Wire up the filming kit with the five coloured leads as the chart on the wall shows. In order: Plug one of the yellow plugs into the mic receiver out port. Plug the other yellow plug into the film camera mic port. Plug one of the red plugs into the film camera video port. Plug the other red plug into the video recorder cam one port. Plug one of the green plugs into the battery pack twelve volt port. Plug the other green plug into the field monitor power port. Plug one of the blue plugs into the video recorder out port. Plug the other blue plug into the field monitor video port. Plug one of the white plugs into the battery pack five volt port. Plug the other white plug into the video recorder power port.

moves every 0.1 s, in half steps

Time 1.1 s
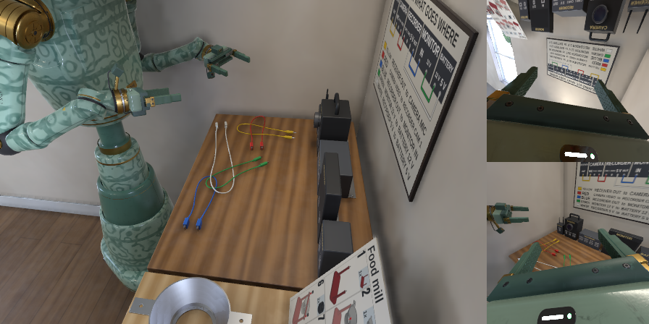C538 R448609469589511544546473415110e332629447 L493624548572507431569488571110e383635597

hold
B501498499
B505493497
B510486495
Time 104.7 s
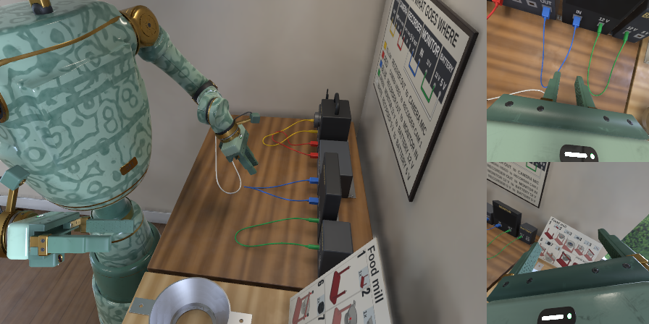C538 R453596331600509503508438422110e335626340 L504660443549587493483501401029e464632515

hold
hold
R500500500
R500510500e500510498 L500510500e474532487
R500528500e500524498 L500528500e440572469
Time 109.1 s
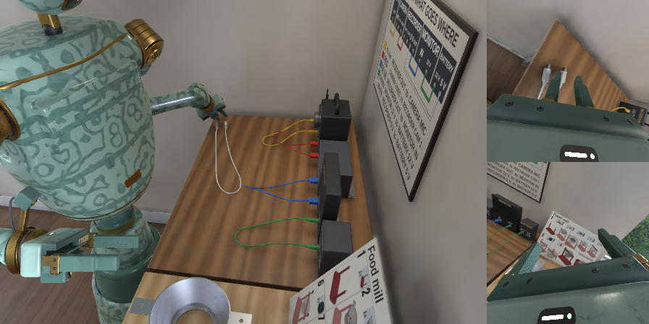C538 R453606331600509503508438422110e335636340 L474686563537576553586451510026e385643509

L500506504
L501512506500500500492
L503518506
L503522506500502500500
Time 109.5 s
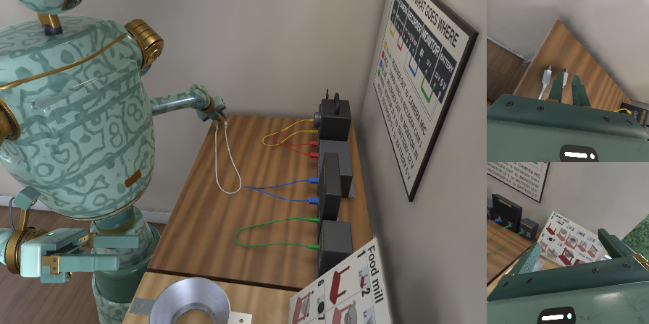C538 R453606331600509503508438422110e335636340 L474689564537576553586451510018e386644509

L503526506
L500526504
L500522500
L500514500
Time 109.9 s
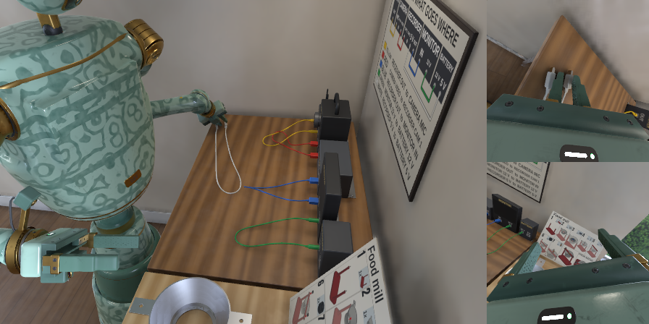C538 R453606331600509503508438422110e335636340 L474694565538576553586451509018e387644509

L502508500
L504508500500500500500
L506508501
L508508501
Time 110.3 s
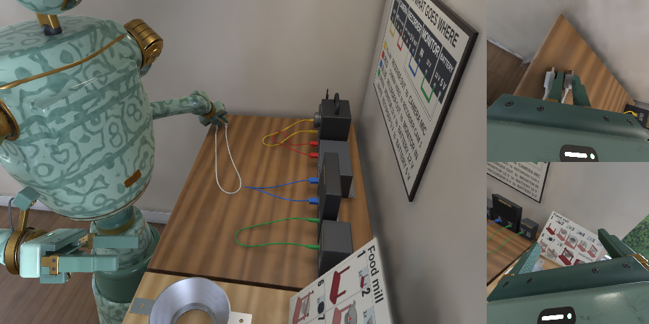C538 R452606331600509503508438422110e335636340 L475694565539575554586449509018e387645509

L508510501
L508510501
L504510500
L502510500499500506500
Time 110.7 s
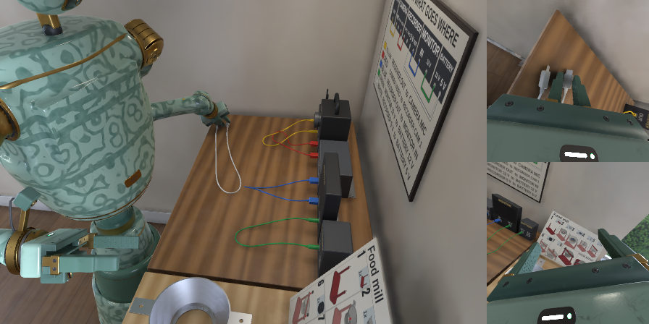C538 R453606331600509503508438422110e335636340 L477695565539575554586449509018e389645509

L502510500495500525500
L504512500493500545500
L506514499492500553500e582526524
L506512501493500555500e591524519
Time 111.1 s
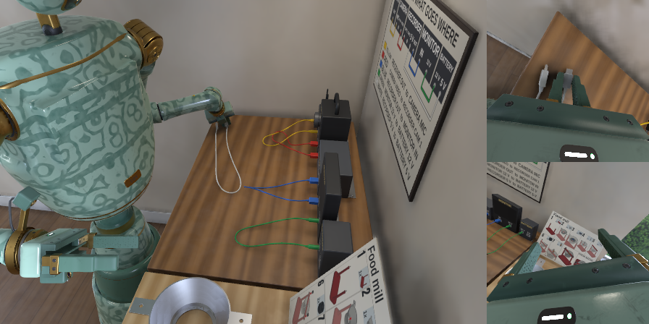C538 R453606331600509503508438422110e335636340 L478696565516584551596475510018e401650513

L504510501493500545500e578518509
L504508501496500531482
L502504502498500514500
hold
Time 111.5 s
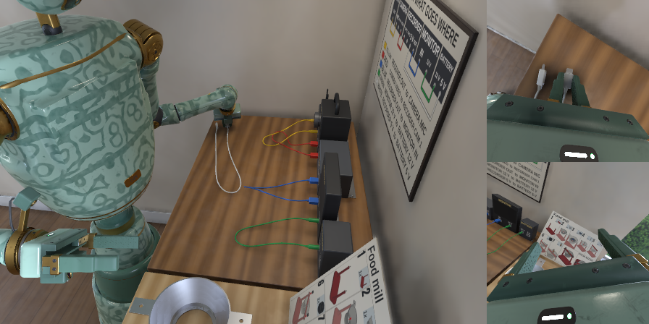C538 R453606331600509503508438422110e335635340 L478697565495587548599500511016e414653513

L500502502500500500500
hold
L500496500
L500488500
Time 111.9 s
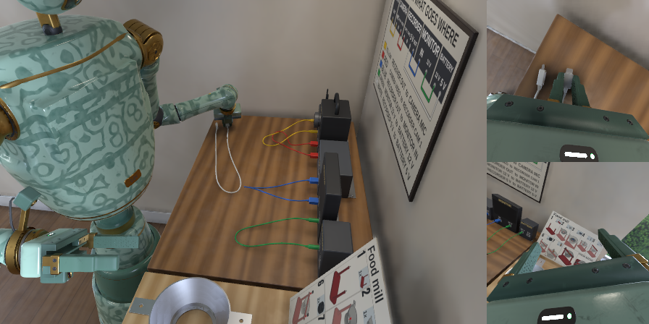C538 R453606331600509503508438422110e335635340 L478696565495587548599500511016e414653513

L500480500
L500474500
L500482500
hold
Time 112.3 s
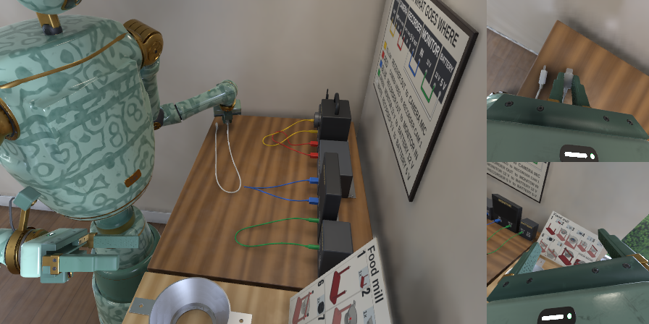C538 R453606331600509503508438422110e335635340 L479692565495587548599500511016e415653512

hold
L498478500
L500452500
L500432498e523506491
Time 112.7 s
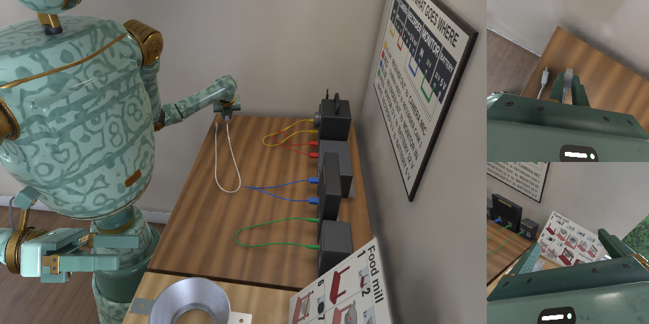C538 R453606331600509503508438422110e335635340 L478685565495587548599500510016e416654511

L500418500e537508487
L500416502e550510480
L500424500e558508477
L500442500e550504482
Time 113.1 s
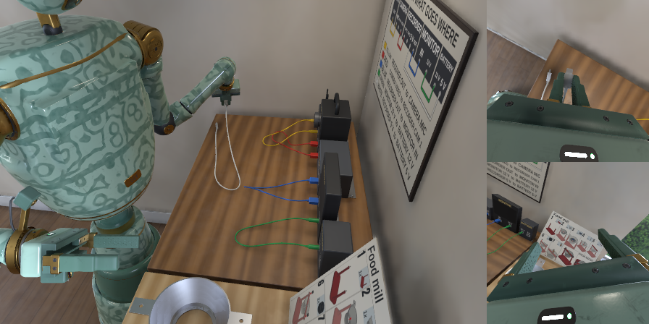C538 R453606331600509503508438422110e335636340 L478669565495587548599500510016e425655507

L500460500e537502489
L500480500
hold
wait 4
L502500500
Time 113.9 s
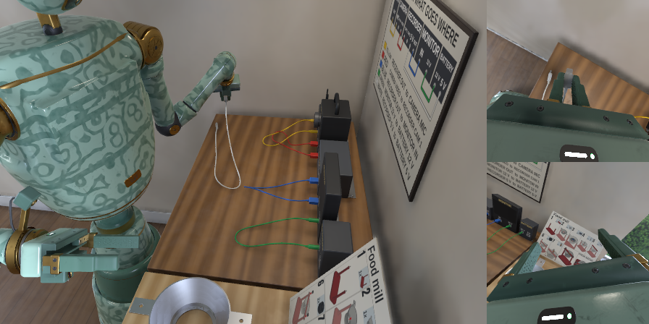C538 R453606331600509503508438422110e335636340 L478665565495587549599500511016e430656506

hold
hold
hold
R500504500 L500504502e525508471
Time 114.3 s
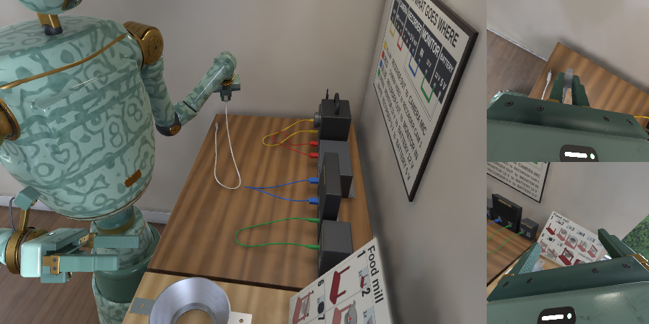C538 R453606331600509503508438422110e335636340 L479665565495587549599500511016e430656506

R500518500e502518500 L500518500e567524423
R502536500e502534500 L500534498e596532397
R502542498e502542500 L500542496e605526400
R500536500e502540500 L500538498e604510411
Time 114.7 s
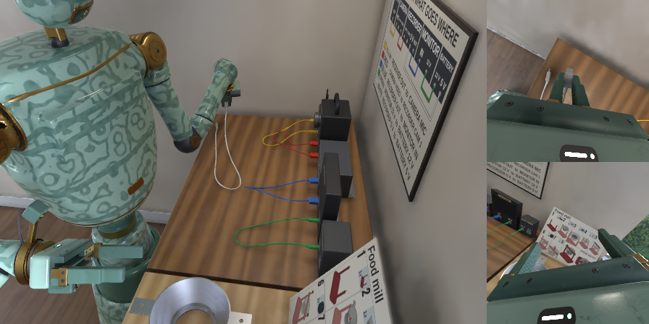C538 R453614331600509503508438422110e335642340 L479673565495588548599500511016e448661487

R498524502e502528500 L498528498e599488423
Re500512500 L498510498500500502500e580470444
Le543476471
hold
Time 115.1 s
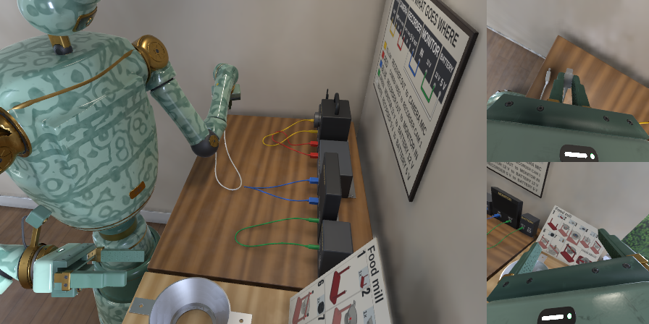C538 R453615331600509503508438422110e335645340 L479675565495587548599500511016e464657476

hold
hold
L500500500
Le476516515
Le453528530
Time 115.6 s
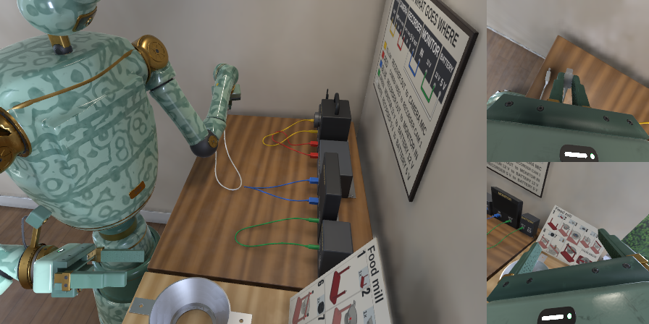C538 R453616331600509503508438422110e335645340 L479675565494587548599500511016e462659477

Le448528535
R498498500 L500498502e450522536
L521498491500504500500e472512522
L550498478500508500500e500500502
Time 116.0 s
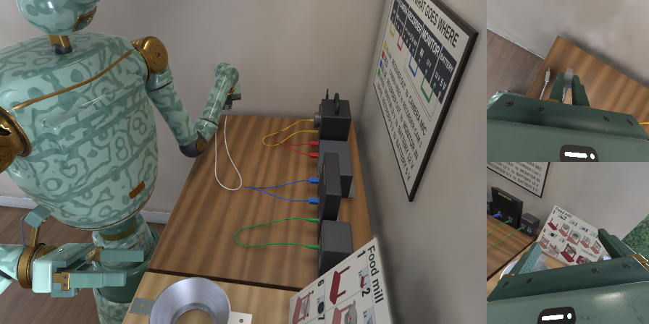C538 R453615332600509503508438422110e335645340 L480675564495587549600501510016e453663483

L578496460500518500500e515494488
L596494448498532500500e518492484
L605494435498544500500e512494480
L602492425498550500500e504496479
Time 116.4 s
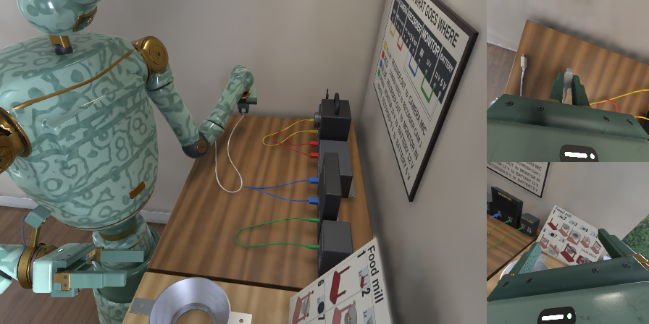C538 R453615331600509503508438422110e335645340 L500673553504587548599502488016e456662480

L587492409498554500500
L572494396498558500500
L557494386500562500500
L540494380500564500500e462508466
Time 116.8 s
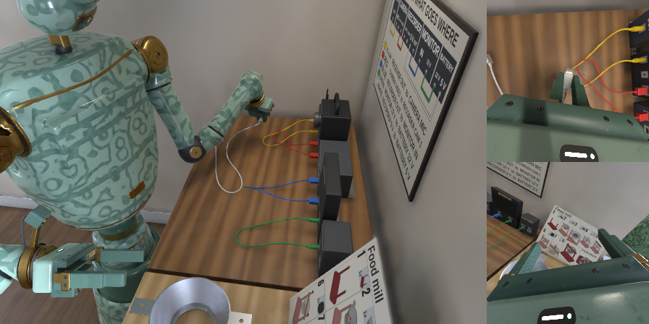C538 R453615331600509503508438422110e335645340 L516672531523588542585503448016e453662473

L529496374498564500500e456508469
L521496373498564502500e454508486
L514494371498564502500e454514516
L508494372498564500500e460516533
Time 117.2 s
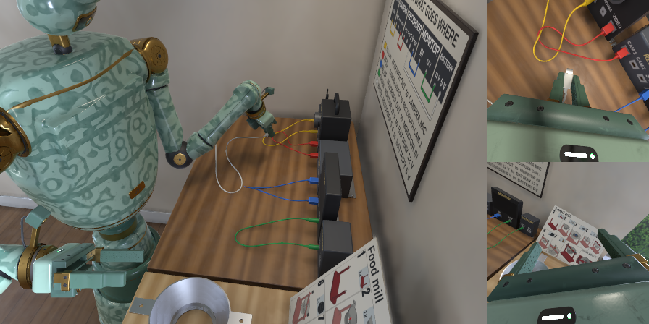C538 R453615331600509503508438422110e335645340 L521671503539588527551504414016e443664471

L504496371498562500500e471512528
L502496369498560502500e484506516
L500498371498556502500e494500499
L498496367500552502500e501498490
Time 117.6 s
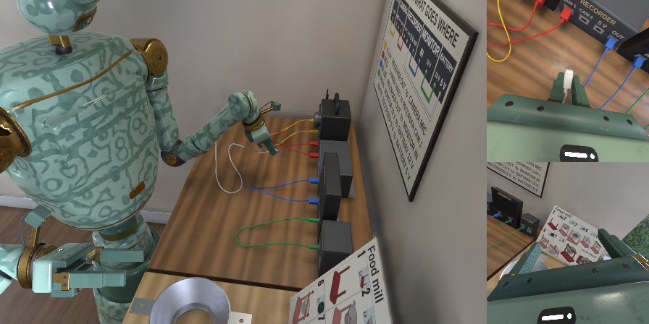C538 R453615331600509503508438422110e335645340 L522670475546588508510504401016e439666474

L496496371500544500500e506496485
L496496373498536500500e514494484
L496498370498524500500e519492475
L496498371e529488472
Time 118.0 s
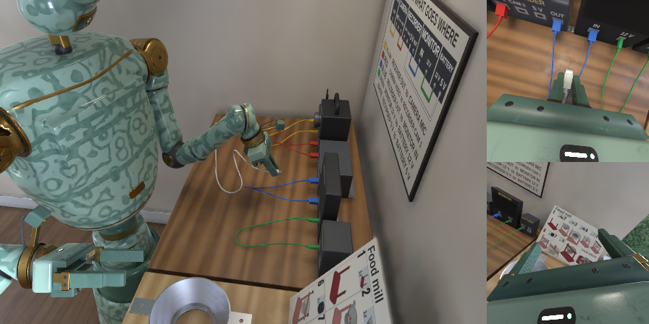C538 R453615331600509503508438422110e335645340 L520669447547588497484505401016e441664471

L496498373498502500500e530484462
L499500373e536480461
L499502375e537476459
L499504375e534470451
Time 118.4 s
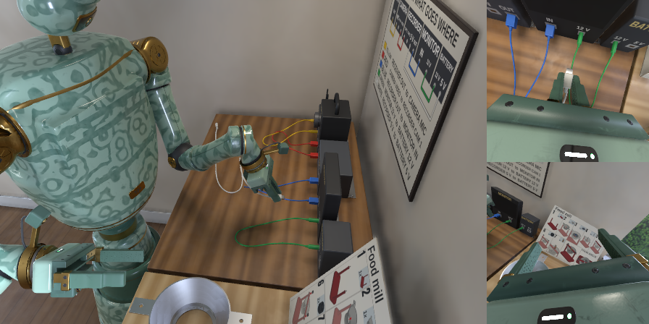C538 R453615331600509503508438422110e335645340 L520670420546589497483505402016e449660462

L500508373e531464444
L503510375e533460442
L507520376e538454445
L514530381496502500500e548446450
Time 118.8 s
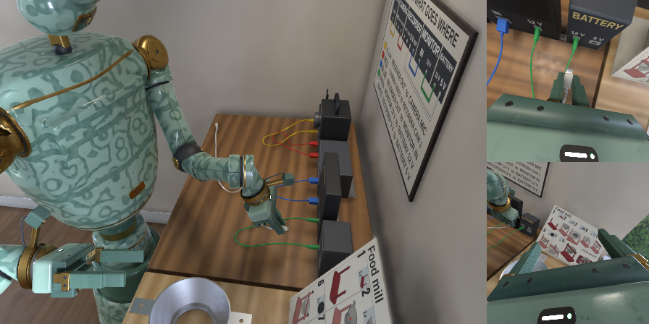C538 R453615331600509503508438422110e335645340 L521673393547588497483506402016e456651449

L525544408e559448473
L536558449e553460489
L534554482e536476500
L524536497e521490504
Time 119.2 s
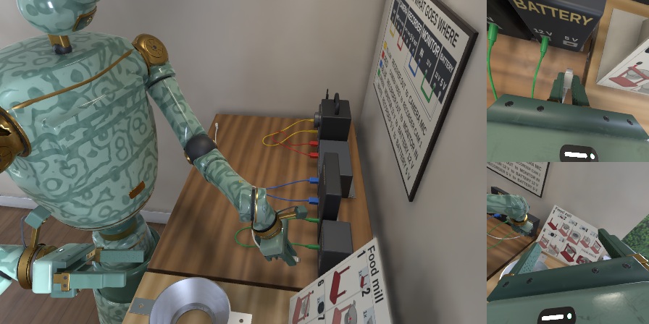C538 R453615331600509503508438422110e335645340 L527684380546588497483505402016e466642445

L512518503
L506508503
hold
L502500500
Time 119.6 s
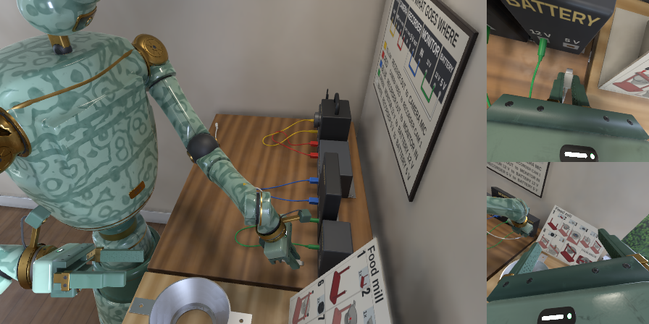C538 R453615331600509503508438422110e335645340 L529687380546588495482504402016e468642446

hold
hold
hold
L514496502500498500500
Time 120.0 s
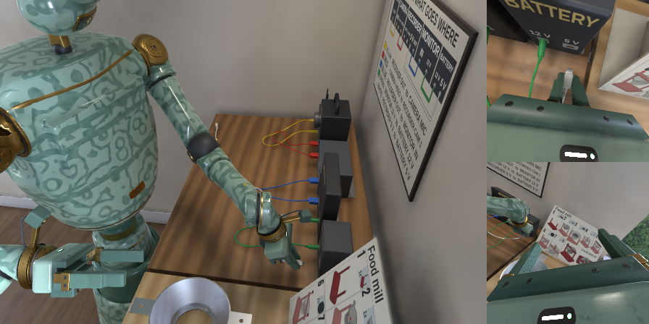C538 R453615331600509503508438422110e335645340 L529687380546588495483504402016e468641446

L531494504
L537494504498498500500
L532496502
L522496499498498500500
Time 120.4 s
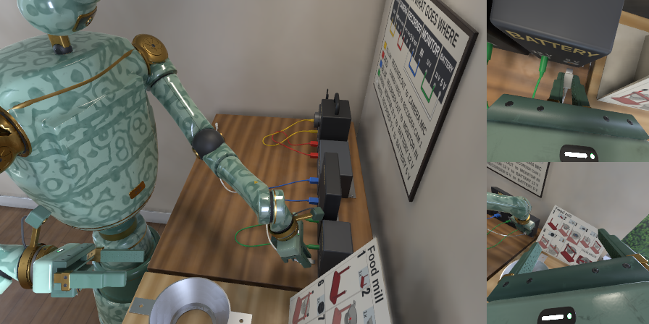C538 R453615331600509503508438422110e335645340 L537686381546589496484503401016e472637444

L512498499
L508498497
L506498499
L506498499
